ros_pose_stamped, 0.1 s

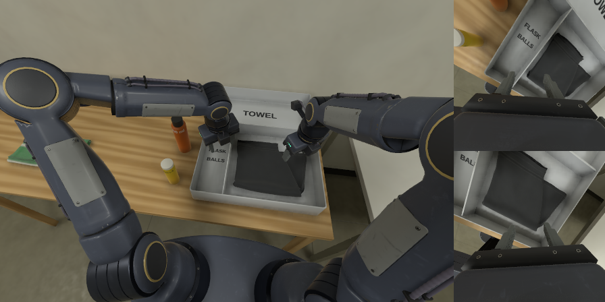R 446 -157 229, 16 3 -99, 54 -84 6, 60. L 449 85 229, 17 -3 -99, 53 -84 11, 61. Base. Head 8 55. Camera 44 10 778, 57 8 -82, 14 -99 0
right_pose: {position: {x: 0.4460, y: -0.1566, z: 0.2289}, orientation: {x: 0.956, y: 0.281, z: 0.082, w: 0.006}}
right_gripper: {position: 0.0602}
left_pose: {position: {x: 0.4487, y: 0.0850, z: 0.2288}, orientation: {x: 0.955, y: 0.282, z: 0.078, w: 0.037}}
left_gripper: {position: 0.0609}
base: {forward: 0.0000, left: 0.0000, turn_left: 0.000}
head: {pan: 0.139, tilt: 0.959}

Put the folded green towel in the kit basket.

right_pose: {position: {x: 0.4504, y: -0.1529, z: 0.2397}, orientation: {x: 0.971, y: 0.218, z: 0.092, w: -0.009}}
left_pose: {position: {x: 0.4531, y: 0.0962, z: 0.2397}, orientation: {x: 0.970, y: 0.221, z: 0.088, w: 0.042}}
head: {pan: 0.137, tilt: 0.959}
